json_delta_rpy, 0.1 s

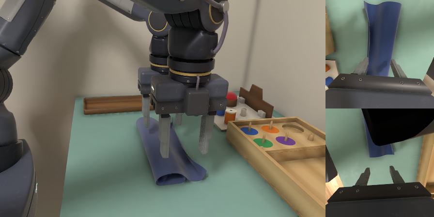R 455 -115 93, 1 0 -100, 100 -3 1, 57. L 466 61 63, 0 0 -100, -100 3 0, 65. Base. Camera 306 -489 323, 26 89 -37, 97 -26 4

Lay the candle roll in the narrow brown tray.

{"right": {"position": {"x": -13.6, "y": -11.3, "z": 6.2}}, "left": {"position": {"x": -5.7, "y": -5.4, "z": -1.5}}}
